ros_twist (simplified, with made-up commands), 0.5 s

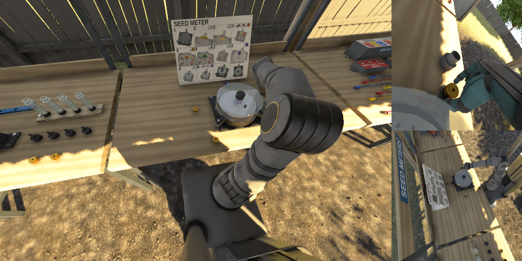R 329 -250 63, -2 -2 -100, -54 -84 3, 21, tips 10 16 104, 13 64 105, 6 37 56. Base. Head -10 58. Camera 7 146 519, 52 -9 -85, -17 -98 0

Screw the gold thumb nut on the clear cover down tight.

twist: {linear: {x: 0.000, y: 0.000, z: 0.035}, angular: {x: 0.00, y: 0.00, z: 0.00}}
gripper: {position: 0.023}
thumb: {thumb_x: 0.004, thumb_y: 0.004, thumb_z: 0.002}
index: {index_x: 0.000, index_y: -0.005, index_z: 0.000}
middle: {middle_x: 0.000, middle_y: -0.001, middle_z: 0.007}
cmd_vel: {linear: {x: 0.000, y: 0.000}, angular: {z: 0.000}}
head: {pan: 0.00, tilt: 0.00}
